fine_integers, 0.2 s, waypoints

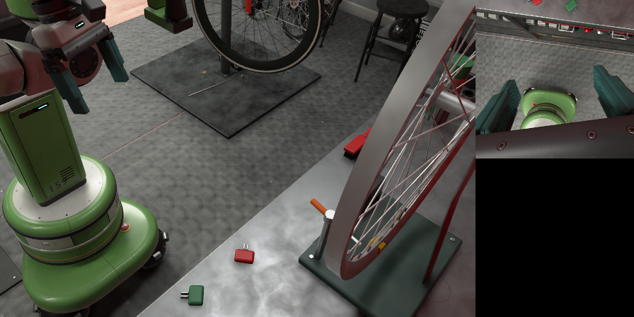R 528 -43 1260, 31 9 -95, 31 -95 1, 92. Camera 1066 -302 1662, -47 53 -70, 72 69 4
52777,-4251,125987,-30248,-4837,-5035,9153

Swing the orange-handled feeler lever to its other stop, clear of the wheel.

60683,475,122987,-29459,-3765,-8350,3352
